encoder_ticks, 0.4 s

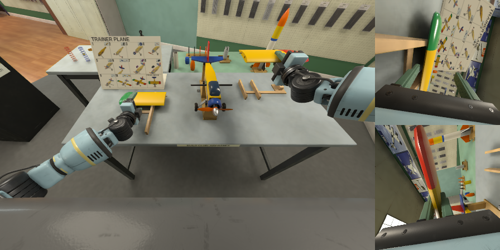R joints 127 57 -121 96 -21 -41 33, 718 -370 280, 100 0 1, 1 0 -100, 17. L joints 60 42 -56 96 -25 -43 -6, 669 263 73, 98 -1 -19, 19 1 98, 85. Torso joints 423. Base. Head 0 53. Camera 179 0 523, 60 0 -80, 0 -100 0
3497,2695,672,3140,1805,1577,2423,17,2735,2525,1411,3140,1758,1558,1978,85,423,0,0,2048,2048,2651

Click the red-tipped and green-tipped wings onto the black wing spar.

3496,2695,673,3140,1804,1577,2423,1,2777,2466,1413,3014,1753,1623,1977,85,423,0,0,2048,2049,2650
